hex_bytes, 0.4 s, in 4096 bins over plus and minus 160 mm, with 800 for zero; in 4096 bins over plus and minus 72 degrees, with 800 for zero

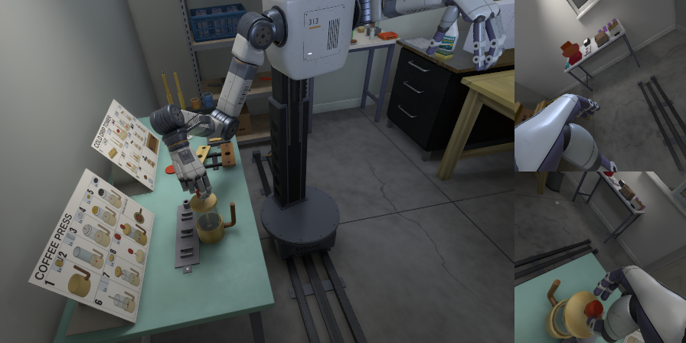R -211 576 646, -2 100 0, 54 1 -84, 34, tips 15 22 124, 24 71 125, 6 72 125, -10 40 66, -22 39 59. L 400 232 637, 0 100 0, -43 0 90, 96, tips 15 12 123, 21 -106 124, 4 -106 125, -13 -107 122, -28 -104 102. Base. Camera 776, -5 63 78, 100 8 0

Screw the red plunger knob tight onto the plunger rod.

80B8127F97F47FA2E0A4F800800800800800800800800800800800800800800800800800800800800800000800800800800800800800800800800800800800800800800800800
